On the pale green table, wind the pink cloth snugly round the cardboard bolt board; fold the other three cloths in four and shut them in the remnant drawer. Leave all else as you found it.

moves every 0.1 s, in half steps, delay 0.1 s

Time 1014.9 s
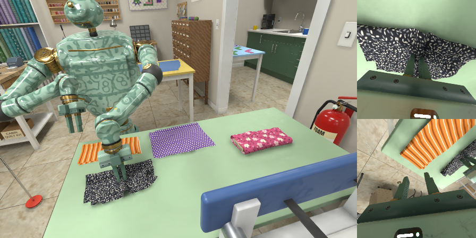C531 R384608412511588454595476478040e310580417 L442634364508597479593500537011e473554434

L501504502502500499494
L501504502500500500495
L503504503500500500495
hold
hold
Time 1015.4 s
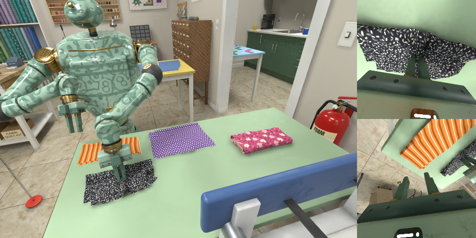C531 R383608412511588454595476478040e310580417 L442634364508597479593500537009e473554434

L503502500
hold
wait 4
L501488502
L500472503
L500460503
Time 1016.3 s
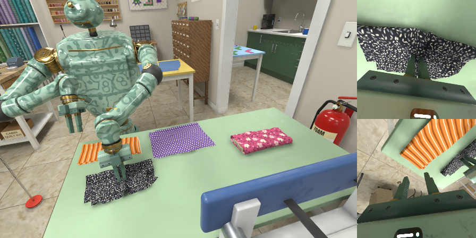C531 R384608412511588454595476478040e310580417 L443634364509597479593500537008e474554434

L501456504
L499456506500502500500
L498454507500506500500
L498450510500508500500
L499448514500508500500e519460505
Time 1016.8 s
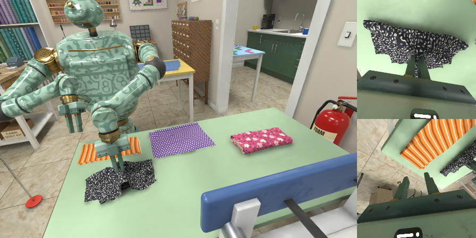C531 R384608412511588454595476478040e310580417 L443622365508597478594500535008e478547434

L498444517501506502500
L498444520503506500500
L499442521502508499500
L498438525500508500500
L497434528500506500500
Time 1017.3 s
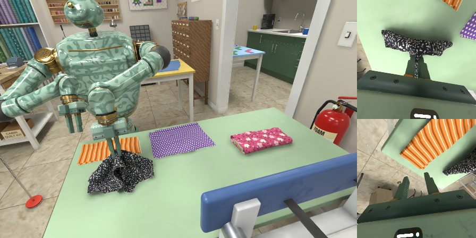C531 R384608412511588454595476478040e310580417 L442607370507597478596500528008e484536436

L499438527500506500500
L498462517
L499488506503502500500
hold
L500500500500500500500
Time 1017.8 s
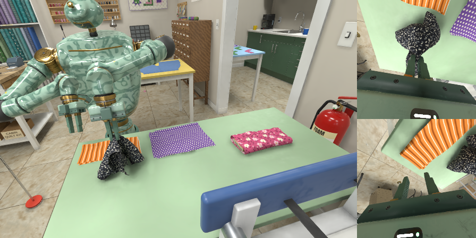C531 R384608412511588454595476478040e310580417 L442594375505597478597500524008e488528439

hold
hold
hold
hold
hold
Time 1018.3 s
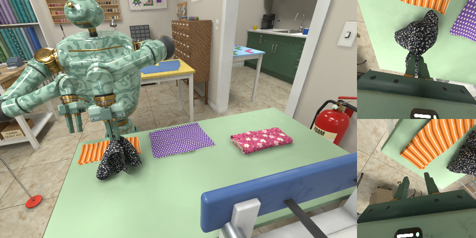C531 R384608412511588454595476478040e310580417 L442594375505597478597500524008e488528439

hold
hold
hold
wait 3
R497498500503512495500 L499504493499500498500
R496498498505524488500 L500510484496500498500
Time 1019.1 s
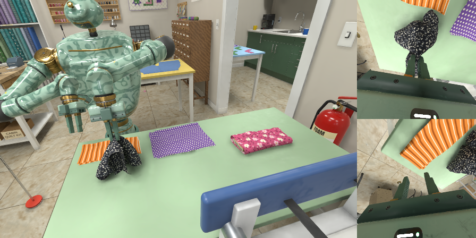C531 R384608412511588455594476477040e310580417 L442595374505597478597500524008e488528439

R496498498504528486500 L500512482494500499500
R497498497504528486500 L500512482e491506495
R499496498505528488500 L500514482496500498500
R500496497505528488500 L500514482494500499500
R501498494504528486500e500502500 L499516483494500499500
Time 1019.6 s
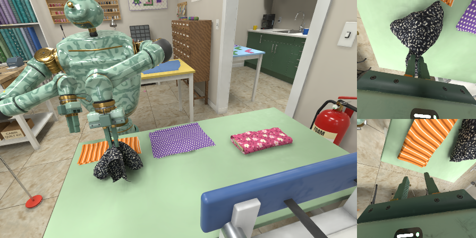C531 R383608411511589456581467452040e309578416 L442599369507597475597500524008e485531437

R502498496504528486500 L500516484496500498500
R500498497505528488500 L500518484496500498500
R501496494507528489500 L500518484494500499500
R505498491507526489500 L499520486
R507498489508526488500 L499522486497500500500
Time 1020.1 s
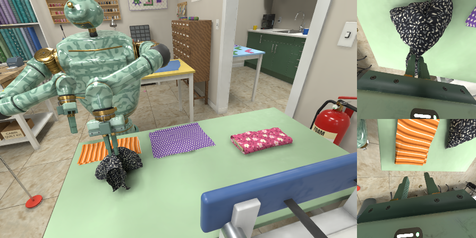C531 R383607409510590458560461430040e310576415 L442604364507595471597500524008e483535436

R508498488508528488500 L499522486496500498500
R510496484507528489500e510498497 L500522487494500499500
R512496483507528489500 L500526487494500499500
R511498485507526489500 L500524487
R508498491505516493500 L499516493
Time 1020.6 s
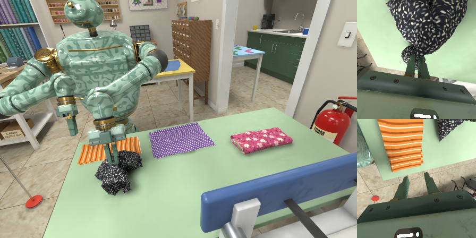C531 R386607405509592463535462414040e312575414 L442611360508594467597500524008e480540435

hold
hold
hold
hold
hold
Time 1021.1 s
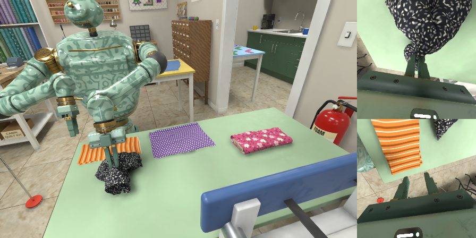C531 R387607404509593464530463412040e312575414 L442612360508594467597500524008e479542434

hold
B501500500
B503500500
B507500500
B511500500
B514500501
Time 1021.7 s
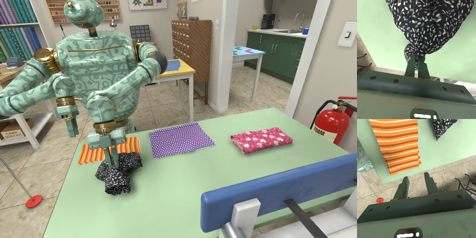C531 R387606402509593464531463412040e313575412 L442612358508594467597500524008e480542433

B517500501
B519501501
B521501500
B522500500
B522500501
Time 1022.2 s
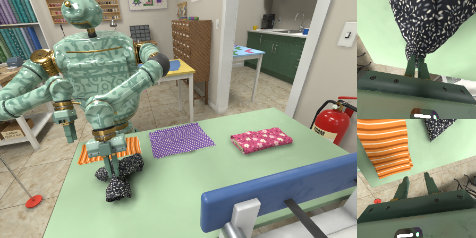C531 R390607392509593464531463412040e316575403 L445612348508594467597500524008e482542424

B521500501
B520500501
B518500501
B516501500
B513501500
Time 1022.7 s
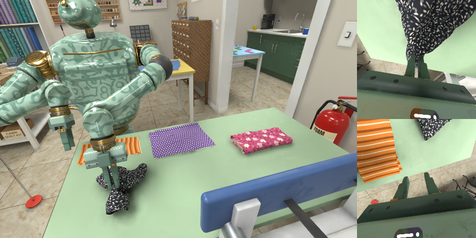C531 R393607381509593464531463412040e319575391 L448612337508594467597500525008e485542413

B509500500
B505500500
hold
hold
hold
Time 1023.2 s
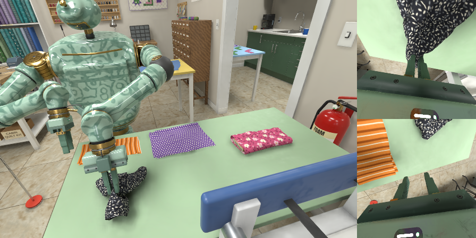C531 R394607378509593464531463412040e320575387 L449612334508594467597500524008e487542409

hold
hold
L500514497
L502530493497500500500
L502536493496500498500
L502534493496500498500
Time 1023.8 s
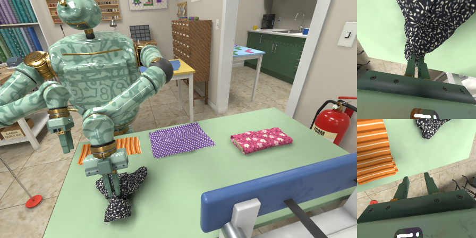C531 R394607378509593464531463412040e320575387 L450616333508594467597500525008e486544408

L502536493494500499500
L502532493
L502518496
hold
L498500501
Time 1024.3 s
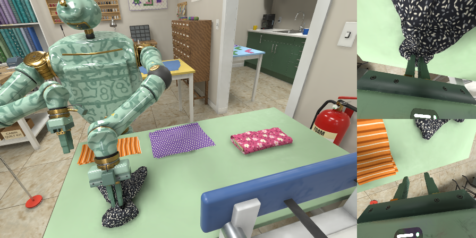C531 R394607378509593464531463412040e320575387 L450624331509593464597500524008e484550408

hold
hold
R500500500500500500510 L500498500500502500540
L501498502500502500540
L501498502500500500522
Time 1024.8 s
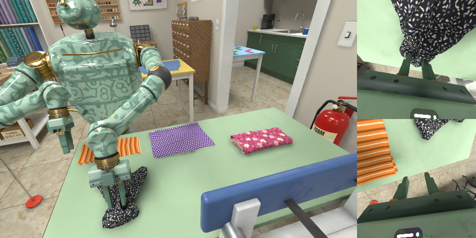C531 R394607378509593464531463412050e320575387 L450624331509593464597500524043e484550408

R500498503
hold
hold
L498494501
L498490501500498500500
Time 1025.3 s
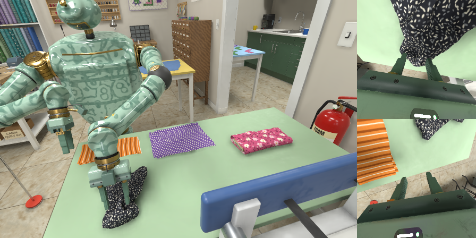C531 R394607378509593464531463412050e320575387 L450624331509593464597500524049e484550408

R500498500 L501486502498494501500
R509498495506502501500 L506472511499484506500
R521496488508506501500 L515454521500474510500
R530494480511506501500 L521446532501468514500e541452512
R535492476511506501500 L525446539501466514500
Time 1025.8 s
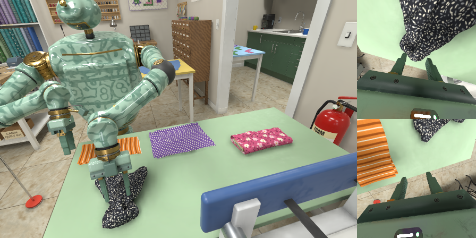C531 R397606376508594468529467410050e322574386 L452616334509593465592506538049e488545409

R532494476508504501500 L523458538500464513500
R525496480506504501500 L519478536502464512500
R522498482506502501500 L517490533505466512500
R520498483504500499500 L516494531506466511500
R520500483503500500500 L516494531505464509500
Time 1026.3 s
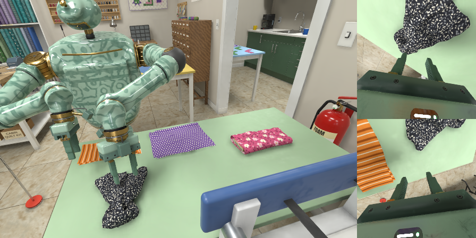C531 R405605370506597475526475407050e331572382 L458609344509595469573515566049e498536414

R517500483503502500500 L514494533503464510500
R517498483503502500500 L514496533503466510500
R518498485503500500500 L514496533505466509500
R518498485503500500500e523506499 L514496533505464509500e515480511
R516498484503502500500e521506501 L511496532503466510500e513480513
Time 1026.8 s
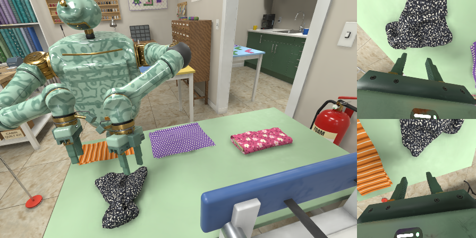C531 R410605365505598479526478406050e337571381 L462607353509597476545518587049e503532417

R514500486506502501500 L511498532503466510500
R513500487 L510496531503464510500
R514500489503500500500 L510498531505464509500
R511498488503502500500 L508498532505466509500
R508498488503502500500 L507498530503466510500
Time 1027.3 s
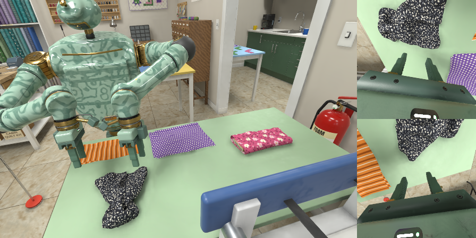C531 R414605361504598483524482405050e342572381 L465607361508598482511517598049e507528421

R508498488503500500500 L507500530503466510500
R507498489503500500500 L506500532503466510500
R505500491506500501500 L504498530503466510500
L502498522502476506500
L502500509501490502500
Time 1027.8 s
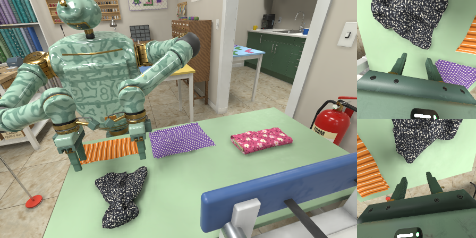C531 R416605358503599487524487404050e346571381 L466607369503599486478515596049e512526425

hold
L498498501
hold
R512520508501500502500 L489518506503500500500
R527548520506500501500 L477548513507500502500
R533560524508500501500 L473562517510500502500
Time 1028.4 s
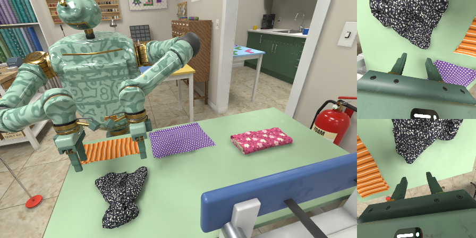C531 R417607359503599487524487404050e347572381 L465608370503599487476513596049e512526424

R530558524510500502500 L477560516510500502500
R522554521507500502500e528534521 L483552514507500502500e484528484
R513546513506500501500e518532519 L489546509504502502500e487524487
R505540506e510526515 L495540504504500502500
R500538503501500502500 L498538501
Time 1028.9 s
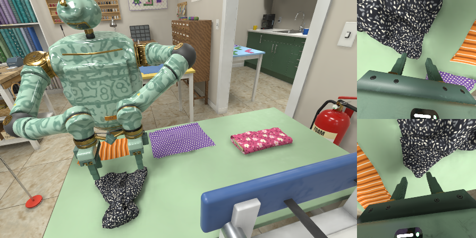C531 R424623364501600495524495403050e355581386 L460624374501600495476505597049e507535419

R498534501 L500534500500500500500
R498530501 L500530503
R498526501 L500526500
R500522500 L500522500
R500514500 L498514501
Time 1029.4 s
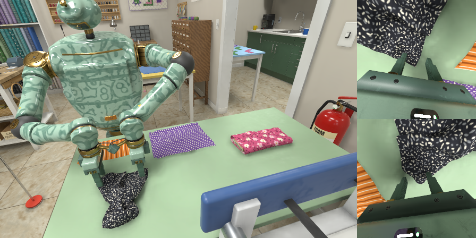C531 R424632364501600496524496403050e355586389 L460634374501600496476504597049e506541418

hold
hold
hold
R500502503500500500495 L500504503499500498495
hold
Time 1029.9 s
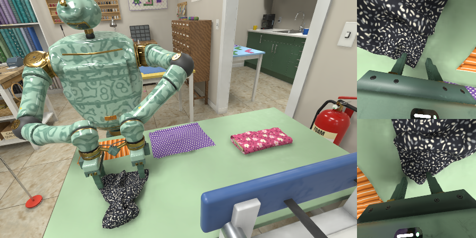C531 R424634364501600496524496403050e355586390 L460635374501600496476504597049e505542418

R501502502500500500495 L500504497497500500495
hold
L502504496498500501495
R500502500499500498495
L502504496499500498495
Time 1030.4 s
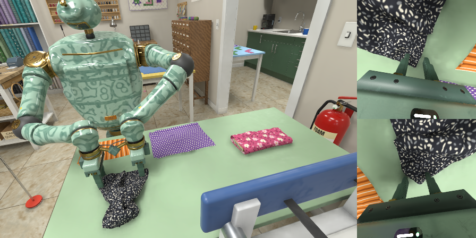C531 R424634364501600496524496403041e356586390 L460635374500600497476503597036e506542418

R500502500500500500495
L500504497497498500495
R500502500500500500495
L502504499499500498495
R500502500500500500495
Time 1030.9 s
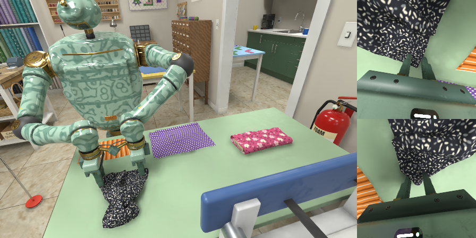C531 R424634364501600496524496403031e355586390 L460635374501600496476504597022e506542418

L502504499500500500495
R500502500500500500495
L500504500500500500495
R498502501500500500495
L501504502500500500496
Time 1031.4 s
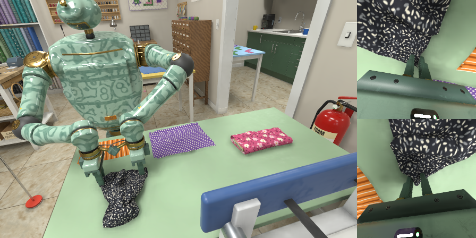C531 R424634364501600496524496403016e355587390 L460635374501600496476504597012e505542418

R500502500500500500495
L501504502500500500497
R500502500501500502497
hold
R498502501500500500497 L501506502
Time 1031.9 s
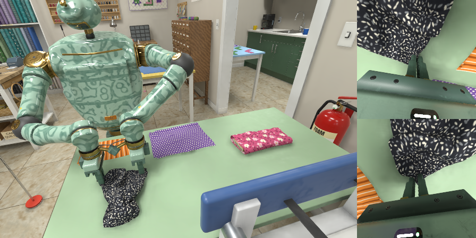C531 R424634364501600496524496403009e355586390 L460635374501600495476505597004e506542418

L501506502502500499497
R500502500500500500497
hold
hold
R500502500500500500504
L501506502500500500504
